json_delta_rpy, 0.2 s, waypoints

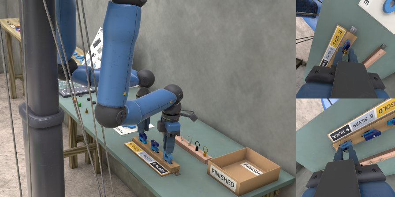R 319 -148 83, 0 0 -100, 32 95 0, 22. L 323 32 84, 0 0 -100, 95 32 0, 22. Base. Camera -550 -1222 860, 53 75 -38, 83 -56 5

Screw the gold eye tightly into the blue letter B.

{"right": {"position": {"x": -0.4, "y": 0.3, "z": 0.8}, "rotation": {"roll": 0.0, "pitch": 0.0, "yaw": 20.7}, "grip": 0.00}, "left": {"position": {"x": -0.2, "y": -0.9, "z": -0.3}, "rotation": {"roll": 0.0, "pitch": 0.0, "yaw": 20.5}, "grip": 0.00}}
